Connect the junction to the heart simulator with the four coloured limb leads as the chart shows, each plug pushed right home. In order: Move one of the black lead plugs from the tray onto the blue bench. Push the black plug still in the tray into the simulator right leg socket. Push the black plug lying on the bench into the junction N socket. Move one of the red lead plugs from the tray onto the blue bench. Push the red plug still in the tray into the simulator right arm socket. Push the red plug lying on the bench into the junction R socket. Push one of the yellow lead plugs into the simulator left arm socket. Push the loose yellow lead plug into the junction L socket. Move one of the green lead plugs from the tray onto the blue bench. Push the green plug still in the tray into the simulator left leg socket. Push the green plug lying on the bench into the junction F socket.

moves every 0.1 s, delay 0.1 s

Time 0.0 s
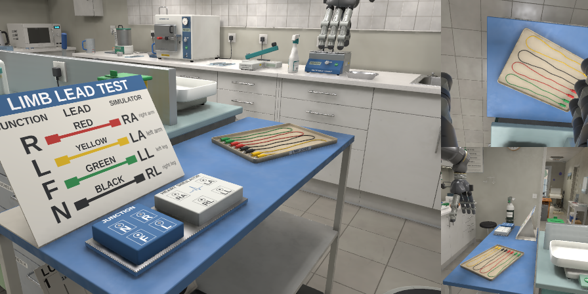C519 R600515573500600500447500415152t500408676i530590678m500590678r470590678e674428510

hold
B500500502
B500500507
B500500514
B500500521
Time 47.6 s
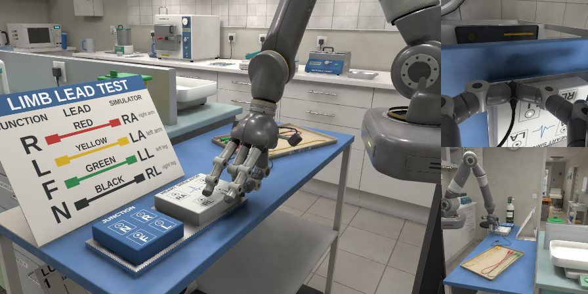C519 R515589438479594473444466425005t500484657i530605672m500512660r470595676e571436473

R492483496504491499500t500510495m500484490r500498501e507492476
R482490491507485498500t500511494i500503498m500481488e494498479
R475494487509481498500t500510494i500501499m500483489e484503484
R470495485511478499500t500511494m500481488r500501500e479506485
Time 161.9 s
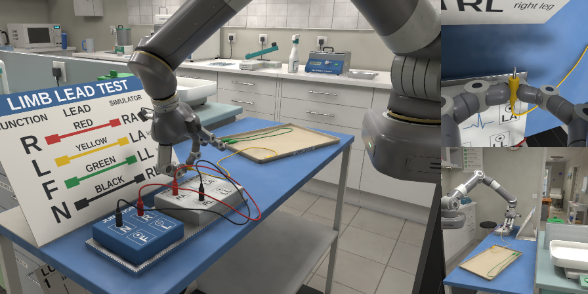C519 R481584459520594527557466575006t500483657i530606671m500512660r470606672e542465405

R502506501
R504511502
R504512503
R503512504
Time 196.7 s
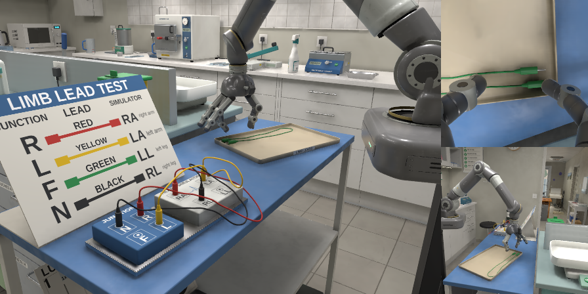C519 R516583554503600501407503463070t500452674i530624657m500545677r470624657e553453485

R500512500
R501515500
R501514500
R501513500500499500500
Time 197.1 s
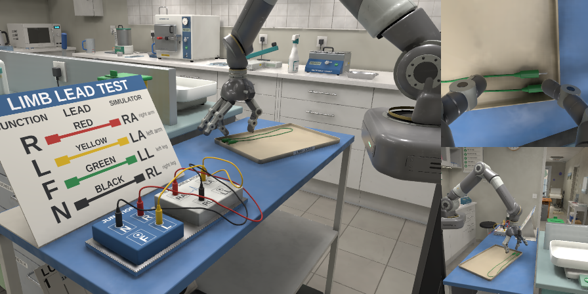C519 R516587553503600501407504463070t500452674i530624657m500545677r470624657e552455487

R501511500
R505506502
R511501504
R515500506
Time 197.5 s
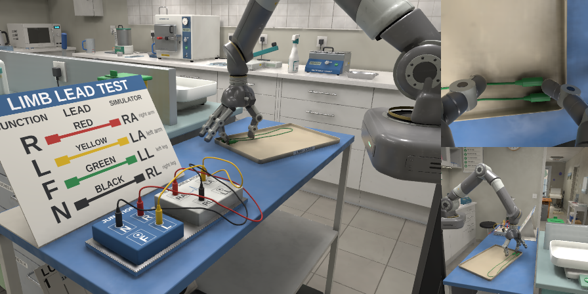C519 R517592554504600501408504462070t500452674i530624657m500546676r470624657e551457489

R517500507
R518500507
R518500507e504498503
R516500507
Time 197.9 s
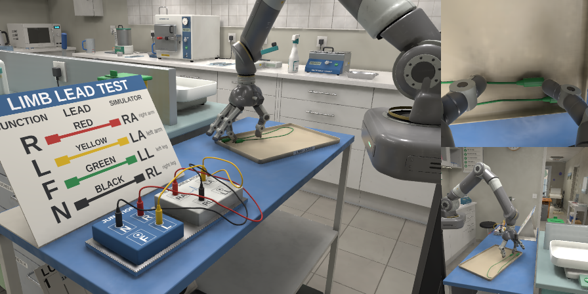C519 R524592557503600501408503462070t500452674i530624657m500546676r470624657e554456491

R512499505
R506496502
R501492500
R498491499
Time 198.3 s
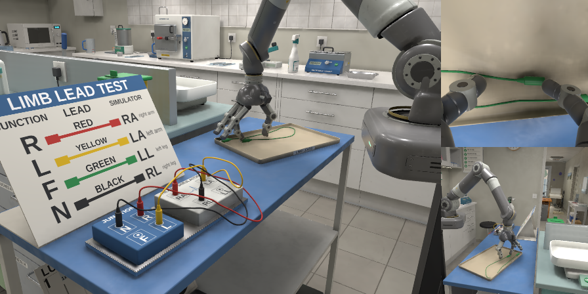C519 R529591559503600501408503462070t500452674i530624657m500546677r470624657e556455492

R498491499
hold
R500498500
hold
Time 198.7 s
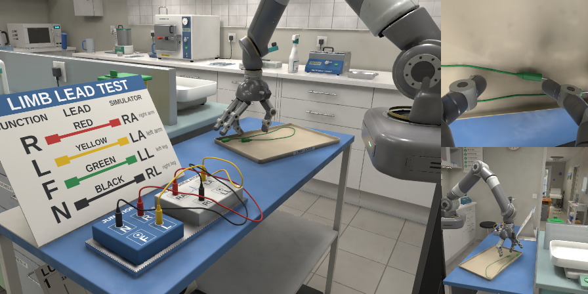C519 R529588559503600501408503462070t500452674i530624657m500546677r470624657e556453490

hold
R499500500500504500500t500506492m500492487
R499501500500508500500t500511486m500488483
R498501499500513500500t500512485m500489486
R498501499500518501500t500509490m500490495
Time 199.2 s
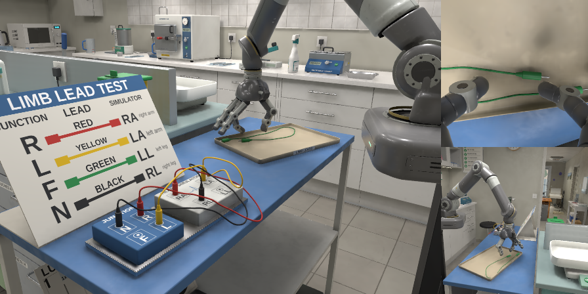C519 R528588559503600501406503467055t500458668i530624657m500537666r470624657e556453490

R497502499501524501500m500490499
R497503500501528501500t500503498m500495500
R496503499500531501500t500502500m500495499
R496502499500533501500t500505502m500496500
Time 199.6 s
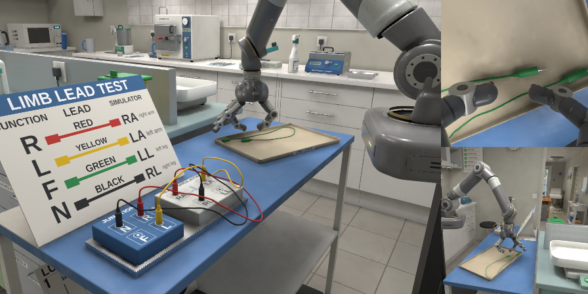C519 R527589558502600501400502502034t500468656i530624657m500526660r470624657e552455488

R496502499501534501500t500507501e485508490
R496502499501534501500t500505500
R496502499501534501500t500504500
R496503499500534501500t500499500i500500501m500498499
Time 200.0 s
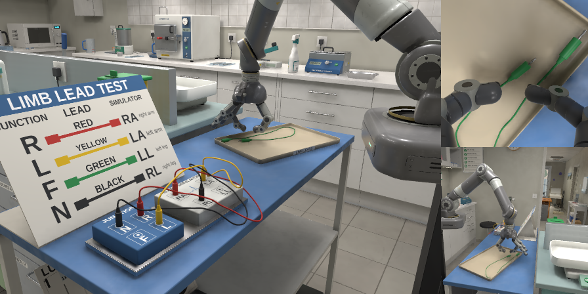C519 R525590558501600501415501552025t500474658i530624657m500522660r470624657e547458484

R496503499500532501500t500501499i500497503m500494498r500496504
R496502499501530501500t500500499i500500501m500499500r500501500
R497502499501525501500t500502500m500502501
R498501499500520501500i500501499m500503501
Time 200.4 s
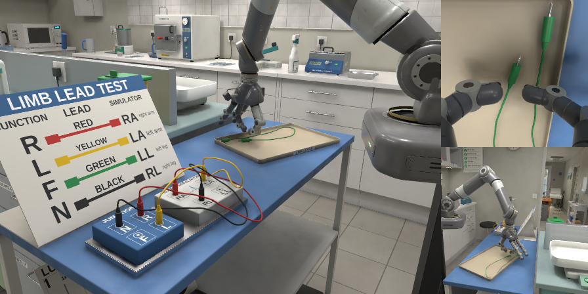C519 R524591558500600501451499587021t500475657i530624658m500518659r470623658e541461481

R499501499500514500500
R499501500500509500500i500502498
hold
hold
